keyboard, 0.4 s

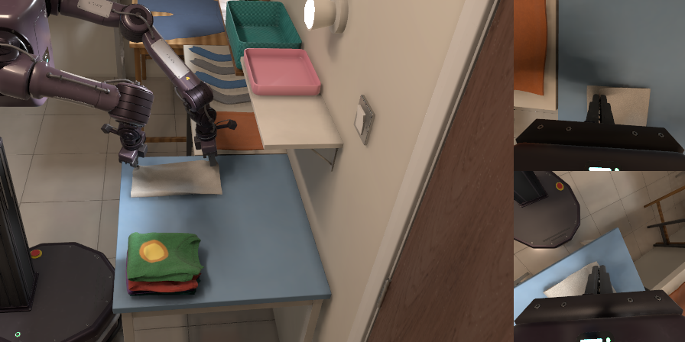R -305 1147 1407, -5 94 34, 25 -32 91, 2. L -45 1146 1441, 18 98 11, 14 8 -99, 2. Base. Camera 1203, 6 63 77, 100 -9 0

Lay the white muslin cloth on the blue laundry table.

R> d1 f4 w2 L> d1 f4 w4
